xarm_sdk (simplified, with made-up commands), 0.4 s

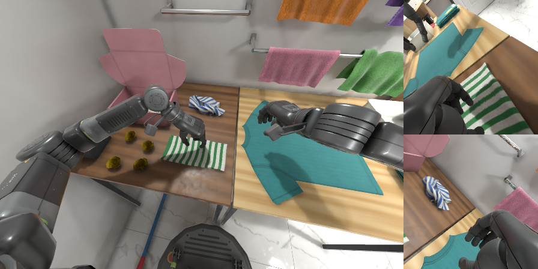R 488 -142 901, 25 8 -97, 93 27 26, 27, tips 15 25 124, 21 68 125, 4 68 125, -12 68 121, -27 70 109. L 452 91 805, 0 0 -100, 6 100 0, 24, tips 15 -20 124, 16 -74 125, 6 -44 74, -10 -40 66, -22 -39 60. Base. Head 8 42. Camera 160 11 1251, 61 10 -79, 14 -99 -2
right.set_servo_cartesian([488.4, -142.1, 901.2, 164.9, -0.2, 106.5])
right.set_gripper_position(240)
right.move_thumb(15.1, 25.5, 124.0)
right.move_index(21.1, 67.6, 125.0)
right.move_middle(4.1, 67.5, 125.5)
right.move_ring(-12.4, 68.3, 121.5)
right.move_little(-27.3, 69.9, 109.4)
left.set_servo_cartesian([452.3, 91.1, 805.4, -179.9, 0.0, 176.5])
left.set_gripper_position(214)
left.move_thumb(15.1, -19.6, 124.2)
left.move_index(15.5, -73.7, 125.2)
left.move_middle(6.3, -43.7, 74.1)
left.move_ring(-9.8, -40.4, 66.0)
left.move_little(-21.5, -38.9, 59.7)
base.move(0.0, 0.0, 0.0)
head.move(8.0, 42.1)

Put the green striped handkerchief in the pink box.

right.set_servo_cartesian([488.4, -142.2, 901.1, 164.9, -0.2, 106.5])
right.move_thumb(15.1, 26.2, 124.0)
right.move_middle(4.1, 67.6, 125.5)
right.move_ring(-12.3, 68.4, 121.4)
right.move_little(-27.8, 69.9, 109.4)
left.set_servo_cartesian([451.4, 90.5, 796.4, -180.0, 0.0, 176.4])
left.set_gripper_position(212)
left.move_thumb(15.2, -19.2, 124.3)
left.move_index(15.5, -74.0, 125.1)
left.move_middle(5.5, -43.8, 74.3)
left.move_ring(-10.6, -40.4, 66.2)
left.move_little(-21.4, -39.0, 59.7)
base.move(0.1, 0.0, 0.0)
